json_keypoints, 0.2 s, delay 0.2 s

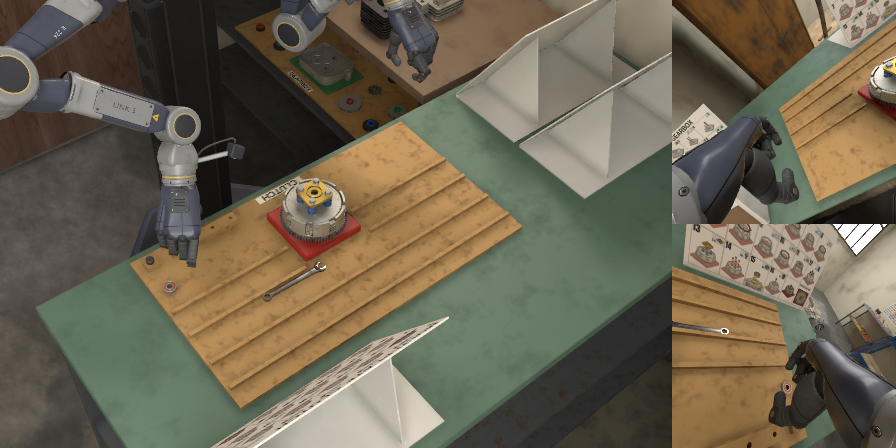R 412 -282 79, 3 -2 -100, 83 -56 3, 22, tips 17 21 107, 17 72 108, 6 44 74, -10 40 66, -21 39 60. L 363 258 203, 0 0 -100, -100 0 0, 24, tips 16 -20 106, 16 -74 108, 6 -44 74, -10 -40 66, -22 -39 59. Base. Camera 1306 -699 1303, -49 42 -76, 61 79 3
{"right": {"points": [408.4, -280.2, 199.4, 394.6, -270.6, 78.8, 429.3, -294.0, 80.2], "thumb": [16.9, 21.0, 106.8], "index": [16.9, 72.2, 108.0], "middle": [6.3, 43.5, 74.2], "ring": [-9.6, 40.3, 66.1], "little": [-21.3, 39.3, 59.5]}, "left": {"points": [362.1, 258.5, 322.6, 340.6, 258.1, 202.5, 384.6, 258.3, 202.7], "thumb": [16.1, -20.2, 106.4], "index": [16.3, -74.4, 107.9], "middle": [6.2, -43.9, 73.9], "ring": [-9.7, -40.5, 66.1], "little": [-21.5, -39.0, 59.5]}, "base": [0.0, 0.0, 0.000]}

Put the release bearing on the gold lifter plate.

{"right": {"points": [403.7, -340.5, 159.9, 391.4, -329.5, 39.2, 423.6, -356.6, 40.8], "thumb": [16.8, 20.8, 106.8], "index": [17.0, 72.3, 107.9], "middle": [6.3, 43.6, 74.1], "ring": [-10.2, 39.9, 65.6], "little": [-21.5, 39.7, 58.9]}, "left": {"points": [361.8, 257.8, 322.6, 340.0, 257.5, 202.6, 384.4, 257.8, 202.7], "thumb": [16.1, -20.1, 106.4], "index": [15.9, -74.5, 108.2], "middle": [6.2, -43.9, 74.0], "ring": [-9.8, -40.5, 66.2], "little": [-21.3, -39.0, 59.5]}, "base": [-0.1, -0.1, 0.000]}
